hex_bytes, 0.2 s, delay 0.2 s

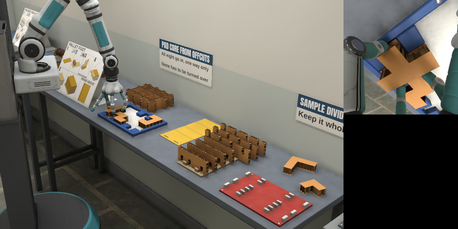R -302 922 2146, 1 100 0, 65 -1 -76, 76, tips 0 -45 147, 108 -35 133, 27 38 147, -27 37 147, -106 -35 135. Base. Camera 976, 0 41 91, 100 0 0

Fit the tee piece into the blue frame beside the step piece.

7FF7FF8478008008008158007F380080080080080680D8007FE80D801800800800800800800
